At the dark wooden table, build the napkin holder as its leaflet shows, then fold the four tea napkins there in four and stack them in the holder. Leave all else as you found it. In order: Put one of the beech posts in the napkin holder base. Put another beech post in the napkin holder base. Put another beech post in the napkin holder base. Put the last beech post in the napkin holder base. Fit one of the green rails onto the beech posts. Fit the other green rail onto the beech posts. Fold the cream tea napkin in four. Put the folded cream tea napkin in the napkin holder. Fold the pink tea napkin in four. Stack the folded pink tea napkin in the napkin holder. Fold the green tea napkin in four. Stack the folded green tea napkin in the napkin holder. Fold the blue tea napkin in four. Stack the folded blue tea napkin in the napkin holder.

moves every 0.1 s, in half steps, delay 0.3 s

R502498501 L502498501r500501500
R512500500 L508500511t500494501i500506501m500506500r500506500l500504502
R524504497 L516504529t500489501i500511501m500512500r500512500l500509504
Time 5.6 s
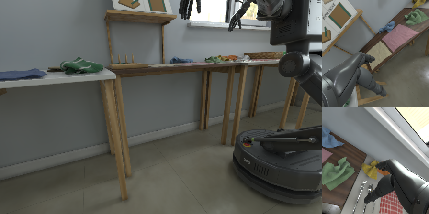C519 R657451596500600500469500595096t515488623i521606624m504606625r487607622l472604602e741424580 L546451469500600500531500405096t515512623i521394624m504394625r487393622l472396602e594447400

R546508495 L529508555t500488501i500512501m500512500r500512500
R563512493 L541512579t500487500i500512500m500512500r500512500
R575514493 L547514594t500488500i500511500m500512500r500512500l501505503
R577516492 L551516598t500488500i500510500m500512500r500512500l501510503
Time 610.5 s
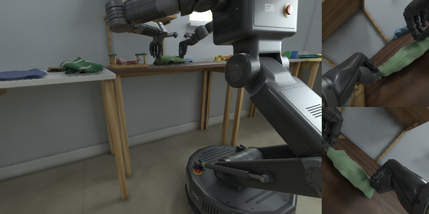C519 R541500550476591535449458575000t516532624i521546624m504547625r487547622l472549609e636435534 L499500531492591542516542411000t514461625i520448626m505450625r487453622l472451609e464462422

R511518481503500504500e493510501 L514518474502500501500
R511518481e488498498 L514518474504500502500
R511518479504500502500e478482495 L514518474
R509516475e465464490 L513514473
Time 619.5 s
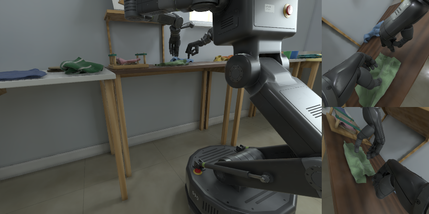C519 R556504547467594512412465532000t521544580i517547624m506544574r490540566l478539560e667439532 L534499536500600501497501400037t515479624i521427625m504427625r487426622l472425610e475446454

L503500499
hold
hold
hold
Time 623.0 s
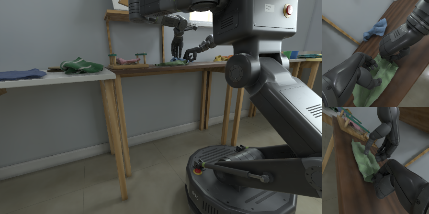C519 R552514546464593510411462525000t521544580i517547624m506544574r490540566l478539560e665451533 L537501537500600500504500400037t515479624i521427625m504427625r487426622l472425610e479448459

R501502498
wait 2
Ri499502501 L501504498
L500510500
L500520500
Ri500501500 L500524500
Ri500499500 L501528498
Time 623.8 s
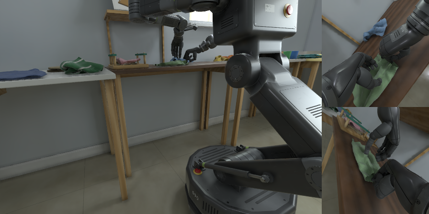C519 R552514546464593510411462525000t521544580i517547624m506544574r490540566l478539560e665452533 L537502537500600500504500400037t515479624i521427625m504427625r487426622l472425610e479448459

L501526498
Ri499500500 L501522498
Ri500501500 L500516500501500498500
L500508500
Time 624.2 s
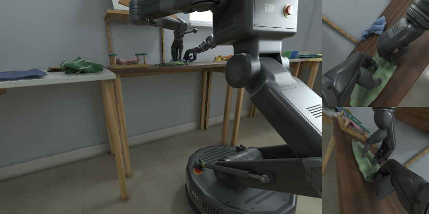C519 R552514546464593510411462525000t521544580i517548624m506544574r490540566l478539560e665452533 L537506537500600500504500400037t515479624i521427625m504427625r487426622l472425610e479451459

hold
Ri499504501 L501498498
Ri499500500
Ri500499500
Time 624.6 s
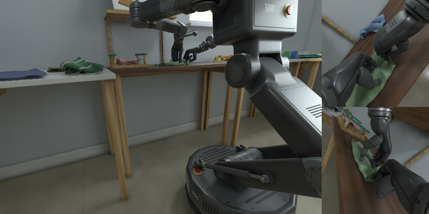C519 R552514546464593510411462525000t521544580i517548624m506544574r490540566l478539560e665452533 L537510537500600500504500400037t515479624i521427625m504427625r487426622l472425610e480453459

hold
Ri500502500
Ri500499500 Lt500495500i500505500m500505500r500505500l500503500
Ri500498499 Lt500494500l500504500
Li500505500m500505500r500505500
Lt500496500i500505500m500506500r500506500l500504500
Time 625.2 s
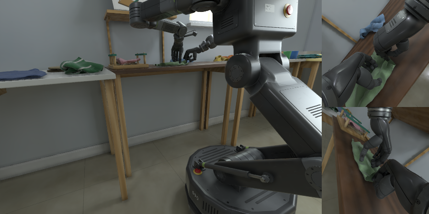C519 R552514546464593510411462525000t521544580i517549625m506544574r490540566l478539560e665452533 L537510537500600500504500400037t515479624i521427625m504427625r487427622l472425610e480453459

Lt500496500i500505500l500505500
Lt500496500i500505500m500506500r500506500l500505500
Lt500496500i500506500m500506500r500506500l500506500
Lt500496500i500506500m500506500r500506500l500506500
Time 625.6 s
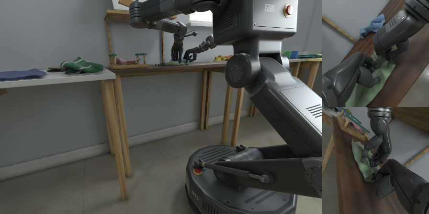C519 R552514546464593510411462525000t521544580i518546624m506544574r490540566l478539560e665452533 L537510537500600500504500400023t515472624i521434626m504435626r487434622l472430610e480453459

Lt500496500i500506500m500506500r500506500l500506500
Lt500496500i500506500m500506500r500506500l500506500
Ri500502500 Lt500495500i500506500m500506500r500506500l500506499
Lt500495500i500506500m500506500r500506500l500507499
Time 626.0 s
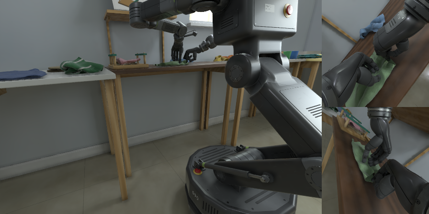C519 R552514546464593510411462525000t521544580i518546624m506544574r490540566l478539560e665452533 L537510537500600500504500400011t515467624i521441626m504442626r487442622l472438610e480453459

Lt500495500i500507499m500506500r500506500l501506500
Ri499502501 Lt500495500i500506498m500505499r500505499l501505500
Lt500494500l501504500
Ri499503501 Lt500493499
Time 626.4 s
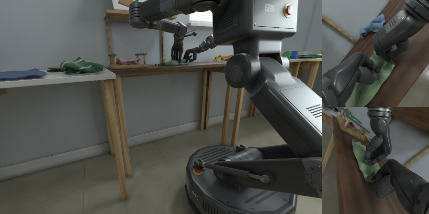C519 R552514546464593510411462525000t521544580i518546624m506544574r490540566l478539560e665452533 L537510537500600500504500400000t515462625i521447626m504449626r487449622l472446609e480453459

Lt502484495i499507497m501504498
Lt503476491i498512496m501506497
Lt503472488i498514494m501508496
Lt503473489
hold
